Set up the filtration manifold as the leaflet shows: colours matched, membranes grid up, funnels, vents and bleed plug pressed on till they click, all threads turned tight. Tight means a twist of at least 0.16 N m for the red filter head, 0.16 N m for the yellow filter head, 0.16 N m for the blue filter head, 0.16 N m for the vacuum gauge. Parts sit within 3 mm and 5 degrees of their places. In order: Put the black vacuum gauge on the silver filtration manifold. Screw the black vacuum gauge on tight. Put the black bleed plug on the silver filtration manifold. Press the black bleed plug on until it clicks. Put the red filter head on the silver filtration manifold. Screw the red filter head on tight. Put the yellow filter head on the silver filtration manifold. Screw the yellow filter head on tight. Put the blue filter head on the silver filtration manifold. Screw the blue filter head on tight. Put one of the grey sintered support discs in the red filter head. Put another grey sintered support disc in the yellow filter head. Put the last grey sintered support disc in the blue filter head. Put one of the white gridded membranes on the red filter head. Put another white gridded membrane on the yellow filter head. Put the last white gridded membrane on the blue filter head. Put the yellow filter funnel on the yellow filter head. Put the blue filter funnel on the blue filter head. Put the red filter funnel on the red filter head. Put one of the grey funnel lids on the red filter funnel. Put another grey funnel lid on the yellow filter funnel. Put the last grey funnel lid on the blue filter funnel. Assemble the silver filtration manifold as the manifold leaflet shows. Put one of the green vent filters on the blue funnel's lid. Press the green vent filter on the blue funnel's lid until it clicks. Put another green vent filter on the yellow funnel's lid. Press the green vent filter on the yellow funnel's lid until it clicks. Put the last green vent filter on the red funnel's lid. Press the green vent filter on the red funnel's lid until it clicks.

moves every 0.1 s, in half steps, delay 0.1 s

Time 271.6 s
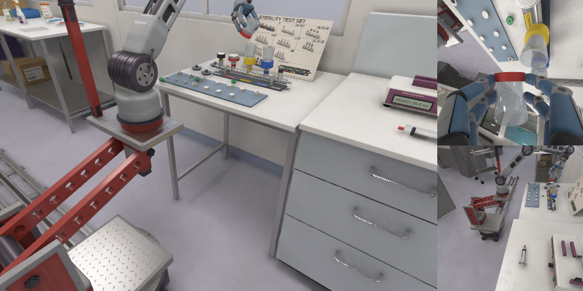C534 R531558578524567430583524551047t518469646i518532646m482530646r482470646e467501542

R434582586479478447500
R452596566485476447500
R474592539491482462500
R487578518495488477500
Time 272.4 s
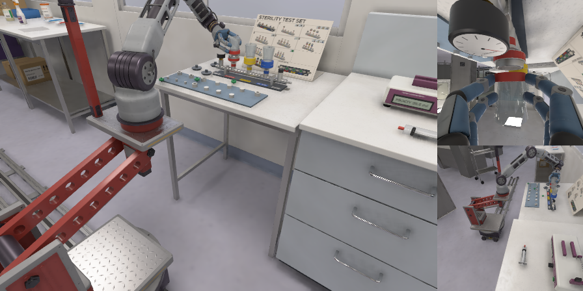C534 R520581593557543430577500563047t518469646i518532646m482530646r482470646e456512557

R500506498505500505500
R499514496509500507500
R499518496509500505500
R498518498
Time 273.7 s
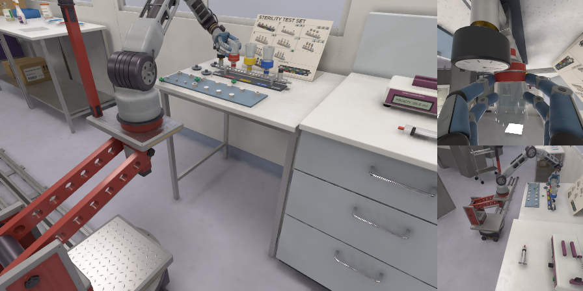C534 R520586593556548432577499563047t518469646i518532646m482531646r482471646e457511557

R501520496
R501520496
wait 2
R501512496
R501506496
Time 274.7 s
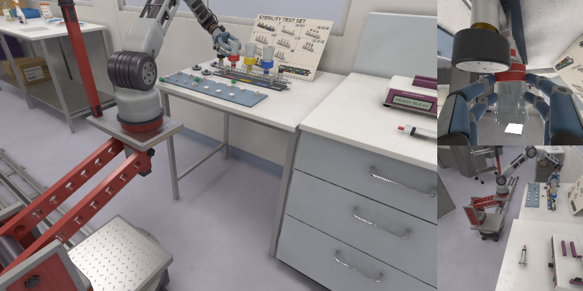C534 R520586593556548432577499564048t518469646i518533646m482531646r482471646e457511557

Rt500522493i500467489m500468489r500531489
Rt500508499i500488498m500488498r500511498
Rt500499500i500500501m500500501r500500501
R501496496i500500499
Rt500499500i500500499m500499500r500499500
Rm500499499
Rt500497500i500501500m500501499r500497499
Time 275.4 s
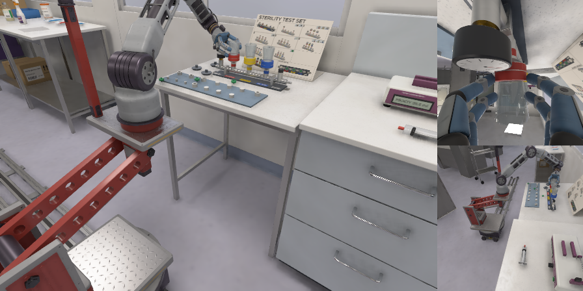C534 R520585593556548432577499564052t518467646i518536646m482534647r482469646e457511556

Rt500493500i500505500m500506499r500491500
Rt500490500i500507500m500509500r500490500
Rt500494500i500508500m500507500
Ri500503500m500503500
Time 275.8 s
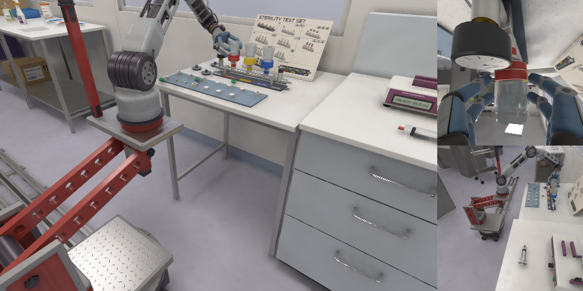C534 R520585592556548432577499563067t518459646i518541646m482541646r482460646e457511556

Ri500500501
Ri500498500m500499500
hold
Ri500499500r500500501
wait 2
R490484517509502507500
R477470535518506515500
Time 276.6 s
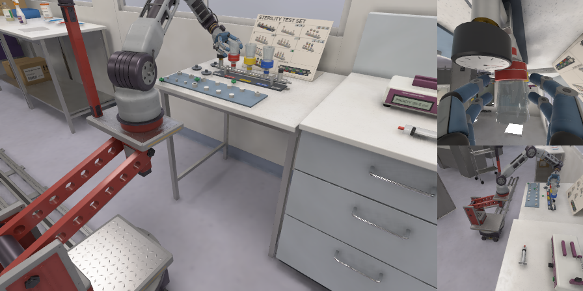C534 R520585592556548432577500563066t518459646i518541647m482541646r482459647e457510556

R463464562533510525500
R456478583542512530500
R452490600548512533500
R450508610550512533500
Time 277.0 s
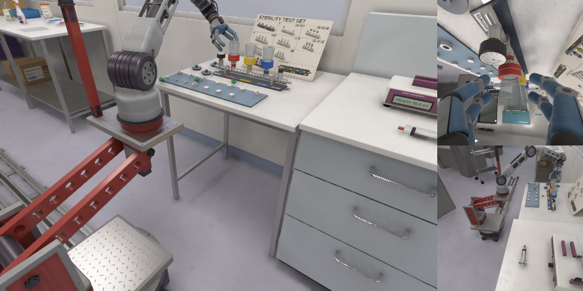C534 R512580606541571443582499557066t518459646i518541647m482541646r482459647e456511556

R450526612550512533500
R451536608550514531500
R456546599548514529500
R464546586549514527500
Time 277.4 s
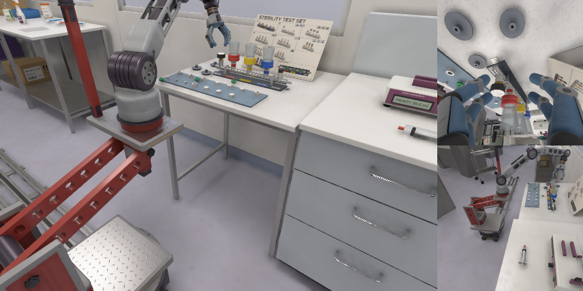C534 R501585629519593468587499549066t518459646i518541647m482541646r482459647e458517560

R473544567547512525500
R481536548545512522500
R488522525530508514500
hold
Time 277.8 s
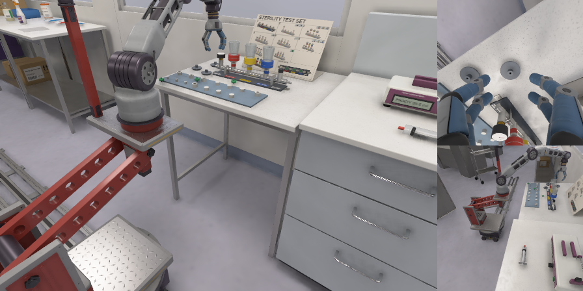C534 R496593642502600497591500542066t518459646i518541647m482541646r482459647e460513557

R500504502504500503500
hold
hold
Rt500504501i500497500m500496501r500503500
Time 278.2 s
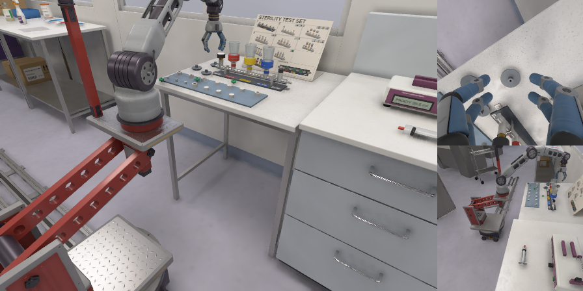C534 R496594642500600500591500541066t518459646i518541647m482541646r482459647e460513557

Rt500507501i500493500m500493501r500507500
Rt500510501i500490500m500490501r500510500
Rt500511500i500488500m500489500r500512500
Ri500492500m500493500r500508500
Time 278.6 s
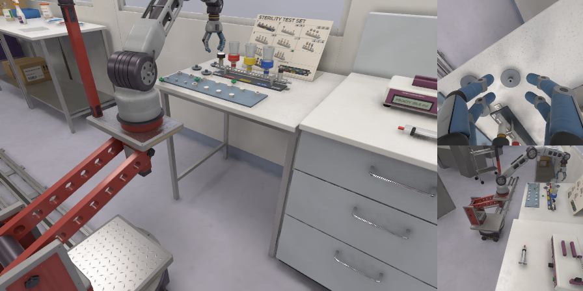C534 R496594642500600500591500541048t518468647i518532647m482532647r482468647e460513557

Rt500509497i500488497m500488497r500512497
Rt500502500i500499500m500498500r500502500
Rt500502500i500497500m500497500r500503500
Rt500507499i500490498m500490498r500510498
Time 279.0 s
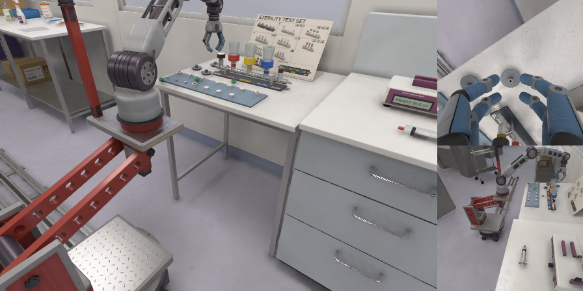C534 R496594642500600500591500541035t518475646i518526646m482525646r482475646e460513557

Rt500518494i500475491m500475491r500526491
Rt500501500i500499500m500498500r500502500
Rt500494502i500508503m500509503r500491503
hold
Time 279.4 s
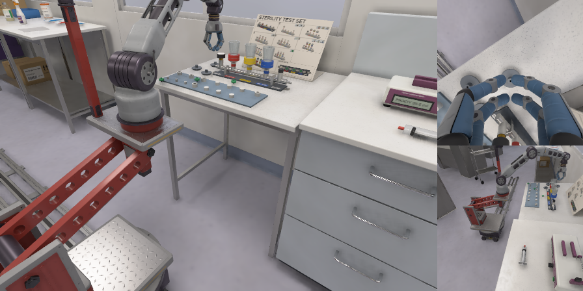C534 R496594642500600500591500541020t518481645i518517644m482516645r482484645e460513557

hold
Rm500503500r500497500
R500504500t500502500i500498500m500497500r500503500
R502526500i500497499m500496499r500504499
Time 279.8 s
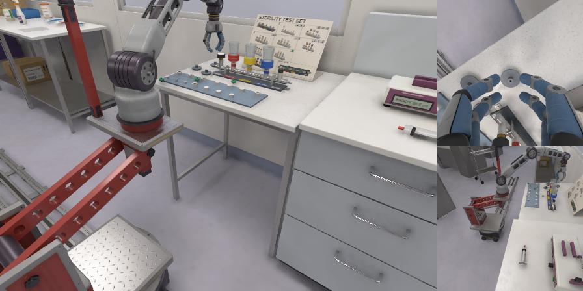C534 R496595642500600500591500541030t518477647i518523647m482523647r482477647e460513557

R502550500t500506498i500490497m500490497r500510497
R502566502500502500500t500501500i500499500m500499500r500501500
R500566502t500505499i500494499m500494499r500506499
R500556500t500499501i500503502m500503502r500497502
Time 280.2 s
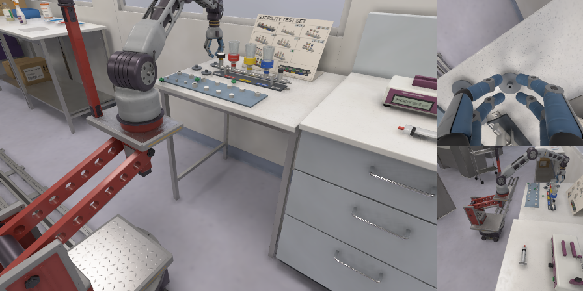C534 R496606643500600500591500541022t518480646i518519646m482519646r482482646e461517559

R500538500
R500518500m500504501r500496501
hold
Ri500501500
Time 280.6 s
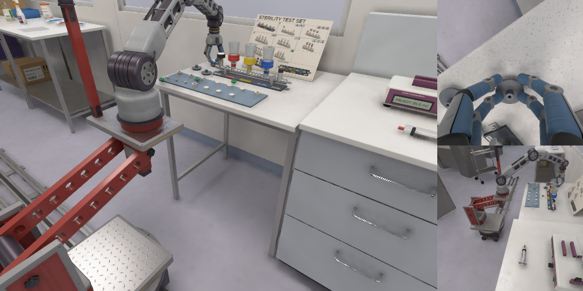C534 R496611643500600500591500541025t518480646i518520647m482521647r482479647e462518560

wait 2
Rm500497501r500503501
hold
Rm500497501r500503501
Rm500496500r500504500
Rm500495500r500505500
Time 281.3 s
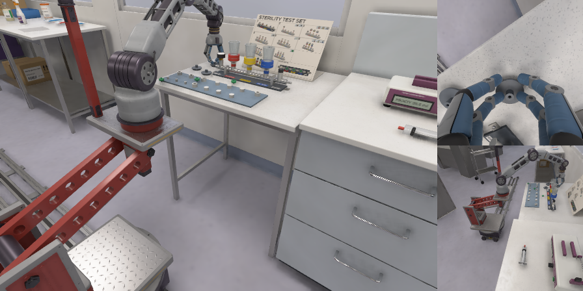C534 R496611643500600500591500541025t518480646i518521647m482518648r482482648e462518560

Rm500495499r500505499
Rm500495499r500505499
Rm500494499r500506499
hold
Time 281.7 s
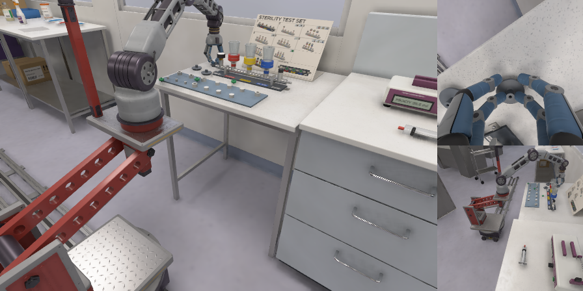C534 R496611643500600500591500541025t518480646i518521647m482514648r482486648e462518560

hold
hold
R503474496500502500500
R506444489500504500500
R516412474500508500500
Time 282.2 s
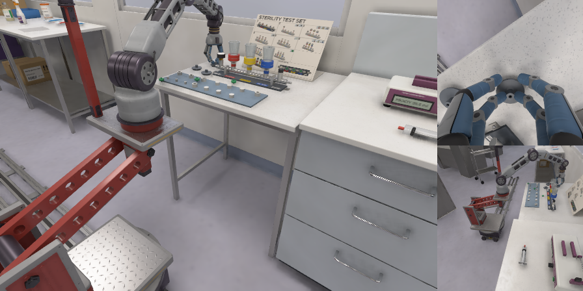C534 R496608642500600500592500540025t518480646i518521647m482514648r482486648e462516558

R522398459500510500500
R530386444500510500500
R535384434500510500500
R543390423500510502500
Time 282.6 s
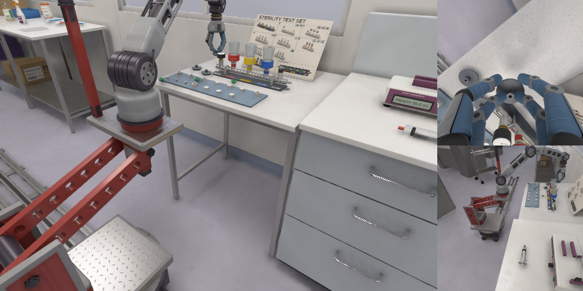C534 R501587633500600500594499534025t518480646i518521647m482514648r482486648e462503548

R546396416498510502500
R551406408498510500500
R554418404498512500500
R556438399500514500500
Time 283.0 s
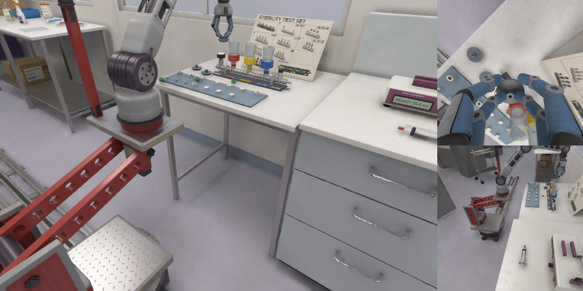C534 R510567616500600500596500527025t518480646i518521647m482514648r482486648e463491533

R554464402500514502500
R541500421500512500500
R529526448498512500500
R514526474
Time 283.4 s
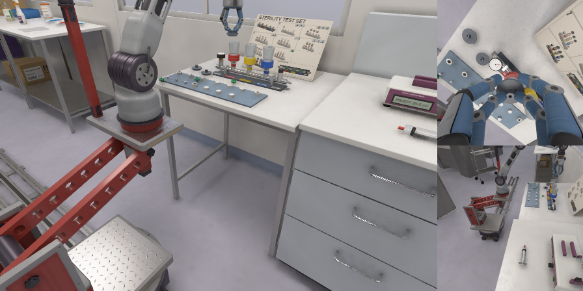C534 R520562598500600501598500518025t518480646i518521647m482514648r482486648e464486523

hold
R500500500
hold
hold
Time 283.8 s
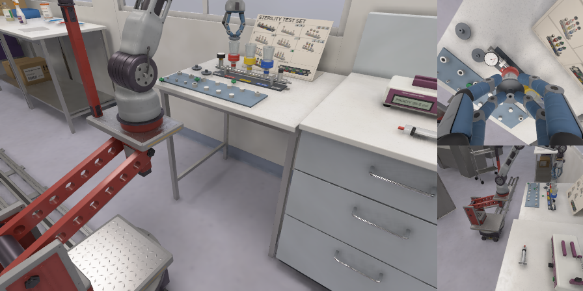C534 R521564596500600500599500516025t518480646i518521647m482514648r482486648e464486523

R500506498
R501512496
R501516496
R500514498
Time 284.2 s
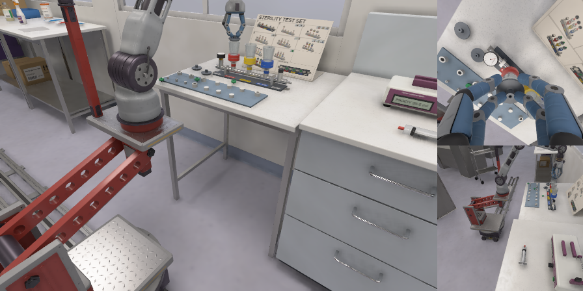C534 R521566596500600500599500516025t518480646i518521647m482514648r482486648e464486523

R500514500
R500510500
R500506500
hold
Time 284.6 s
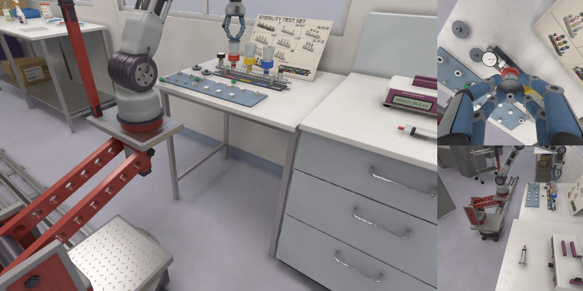C534 R521568596500600500599500516025t518480646i518521647m482514648r482486648e465486523

hold
Rm500498499r500503499
Rm500500501r500501500
Rt500499500i500501500m500501500r500499500
Rm500501500r500499500
Rt500498500i500502500m500501499r500499500
Rt500498500i500502500m500502500r500499500
Rt500495500i500505500m500505500r500495500
Rt500496500i500504500m500507499r500494499
Rt500498500i500502500m500508499r500492499
